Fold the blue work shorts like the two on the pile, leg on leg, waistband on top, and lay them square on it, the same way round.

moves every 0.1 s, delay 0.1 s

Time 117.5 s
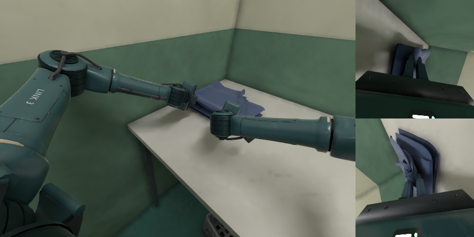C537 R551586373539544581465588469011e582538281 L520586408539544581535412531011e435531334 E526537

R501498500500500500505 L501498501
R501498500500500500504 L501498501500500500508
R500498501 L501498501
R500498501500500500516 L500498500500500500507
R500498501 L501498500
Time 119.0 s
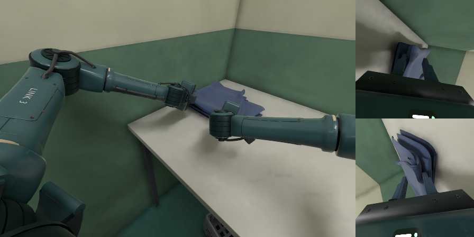C537 R549584369539544581465588469040e583536280 L518584404539544581535412531040e432530333 E526537

R495499491 L494499491
R495499491 L494500490
R495500491 L494499490
R494500490e499496500 L495500491
R494499491500500500506e499496500 L495499491500500500506
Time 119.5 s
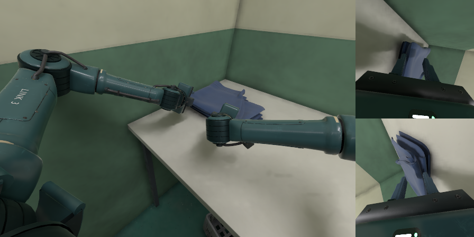C537 R546584365539544581465588469043e584536280 L515584399539544581535412531043e428530332 E526537

R497495490e501494499 L497496490
R500490488500500500511 L500490488500500500505
R503486486 L503487486
R503486486500500500506 L503486486500500500505
R503486487 L503487487e497488497
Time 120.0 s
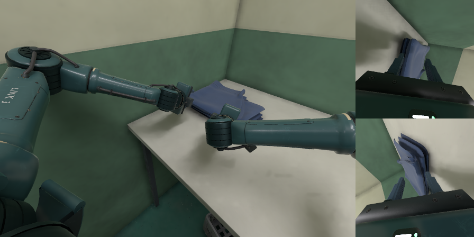C537 R545580359539544581465588469054e585532279 L514580394539544581535412531054e424529331 E526537

R503487487 L503486487e498488497
R502490491 L503490490
R501496496
L500500500
hold
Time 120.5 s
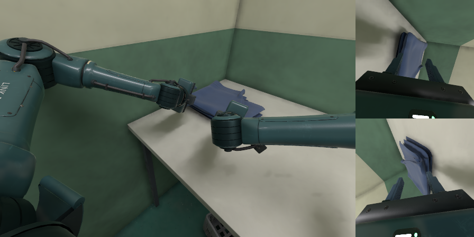C537 R546575353539544581465588469060e589528277 L515575388539544581535412531059e424525330 E526537

R500500500
hold
hold
L499500500
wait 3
R504495499499500501503 L504495499499500501504
R509490498498500502507 L508490498498500502508
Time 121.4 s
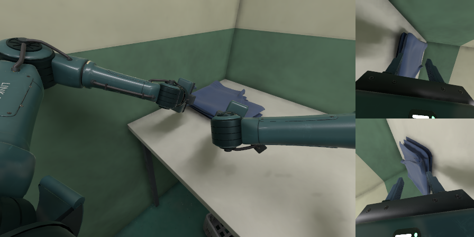C537 R546575353539544581465588469060e589528277 L515575388539544581535412531059e424525330 E526537

R513485497497500503500 L511485498497500503500
R514483497497500504506 L512484498497500503505
R515481496497500504500 L514481498497500504500
R517480496497500504506 L515480497496500504506
R518479496496500504500 L516478497496500504500
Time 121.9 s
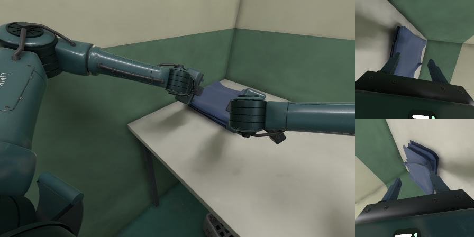C537 R553566352536550578460584464078e596523271 L521567387536550579540416536077e429518330 E526537

R518478496495500505506 L517477497496500505507
R519476495495500505500 L517476496496500505500e521479496
R520476495496500505505 L518475496495500505505
R520476495496500504500 L518476497495500505500
R520477495496500505507 L518476497496500505506
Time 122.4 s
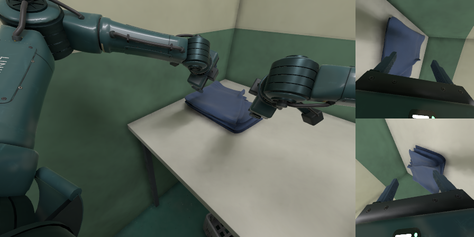C537 R563555349531559574453578458091e604518263 L530555386531559574547423542090e439509328 E526537

R520476495496500505500 L517476497496499504500
R519477495496500505505 L517476496496499504506
R518478496496500504500 L516478497496500504500
R517479496496500504504 L515479497496500504504
R516480496496500504500 L514480497496500504500
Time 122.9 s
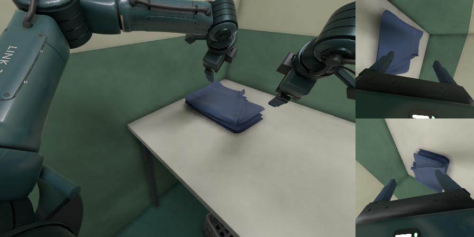C537 R573543347526567570447570452106e610515255 L539543384526567569553430548106e451503326 E526537

R515482496497500504503 L513482497497500504503e520491493
R513485497497500503500 L511484498498500503500
R510488498497500502500 L509487499498500502500
R506492499 L505492499
L502498500
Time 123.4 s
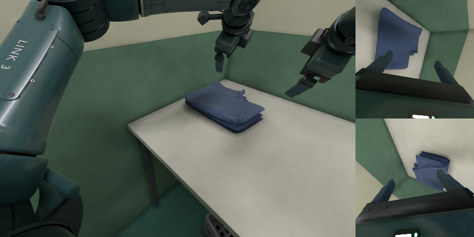C537 R579534345522572566444564448110e612513251 L545534383522572566556436552109e460500323 E526537

L500500500
hold
hold
hold
hold
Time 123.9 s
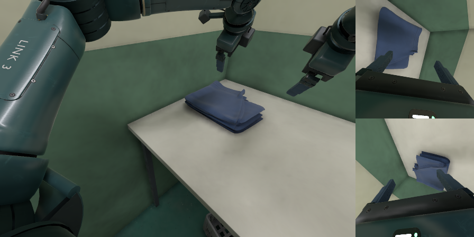C537 R580534345522572566444564448110e612512250 L545534383522572566556435552109e461500323 E526537

hold
hold
hold
hold
hold
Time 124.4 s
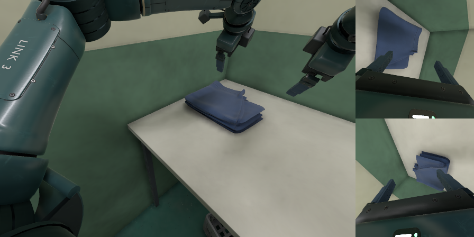C537 R580534345522572566444564448110e612512250 L545534383522572566556435552109e461500323 E526537

done
